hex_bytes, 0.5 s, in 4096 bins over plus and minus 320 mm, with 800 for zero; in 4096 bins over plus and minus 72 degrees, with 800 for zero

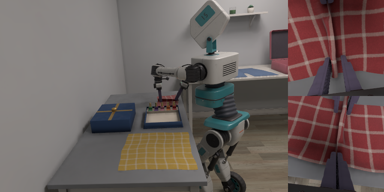R 240 626 1872, -47 88 3, 6 0 100, 2. L 101 633 1882, 7 100 0, -6 0 -100, 24. Base. Camera 648, -2 29 96, 100 8 0

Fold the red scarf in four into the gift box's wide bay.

7FD800805800800800FFF8037FE7ED802806803F28800800800
